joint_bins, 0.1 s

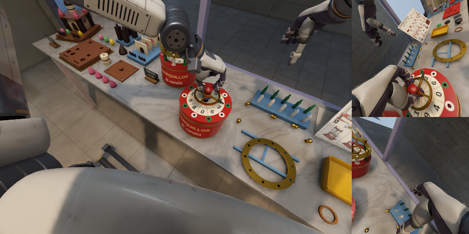R joints 85 44 -56 103 62 -98 48, 589 -208 311, 0 0 -100, 100 0 0, 96, tips 15 -12 123, 21 106 124, 4 106 125, -13 107 122, -28 104 102. L joints 129 27 -129 114 109 -22 10, 479 -2 207, 3 -4 -100, -44 90 -5, 33, tips 15 -23 124, 24 -70 126, 6 -71 126, -10 -40 66, -21 -39 59. Torso joints 631. Camera 117 18 550, 53 14 -84, 26 -97 0

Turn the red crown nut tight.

128 128 128 128 128 128 128 255 128 128 128 128 128 128 128 128 128 128 128 128 128 128 128 139 117 116 131 116 139 157 87 128 128 128 128 128 128 128 128 128 128 128 128 128 128 128 128
